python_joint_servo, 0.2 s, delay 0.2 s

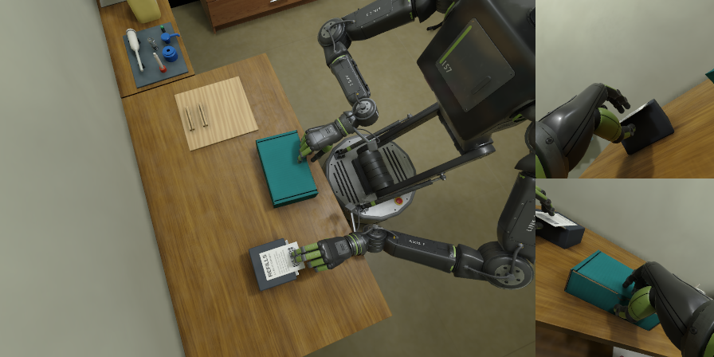R joints 51 23 -85 114 -8 -84 92, 475 13 848, 41 16 -90, 91 -3 41, 23, tips 15 21 124, 15 74 126, 6 44 74, -10 40 65, -22 39 59. L joints 27 50 -57 91 -74 -44 128, 600 288 858, 88 -1 -47, -47 2 -88, 30, tips 15 -24 124, 23 -69 125, 6 -69 125, -10 -40 66, -21 -39 59. Torso joints 397. Base. Camera 685 279 1631, -8 -30 -95, -96 30 -1
right.servo_j([0.891, 0.396, -1.482, 1.993, -0.141, -1.471, 1.607])
right.gripper.move(0.023)
right.move_thumb(0.015, 0.021, 0.124)
right.move_index(0.015, 0.074, 0.126)
right.move_middle(0.006, 0.044, 0.074)
right.move_ring(-0.010, 0.040, 0.065)
right.move_little(-0.022, 0.039, 0.059)
left.servo_j([0.463, 0.873, -0.995, 1.588, -1.284, -0.769, 2.239])
left.gripper.move(0.030)
left.move_thumb(0.015, -0.024, 0.124)
left.move_index(0.023, -0.069, 0.125)
left.move_middle(0.006, -0.069, 0.125)
left.move_ring(-0.010, -0.040, 0.066)
left.move_little(-0.021, -0.039, 0.059)
torso.move(0.397)
base.move(0.000, 0.000, 0.000)

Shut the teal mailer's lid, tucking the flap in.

right.servo_j([0.897, 0.398, -1.471, 2.016, -0.128, -1.491, 1.594])
right.gripper.move(0.021)
right.move_thumb(0.015, 0.021, 0.125)
right.move_index(0.015, 0.069, 0.125)
right.move_ring(-0.010, 0.040, 0.066)
right.move_little(-0.021, 0.039, 0.059)
left.gripper.move(0.021)
left.move_thumb(0.015, -0.029, 0.124)
left.move_index(0.023, -0.065, 0.125)
left.move_middle(0.007, -0.065, 0.125)
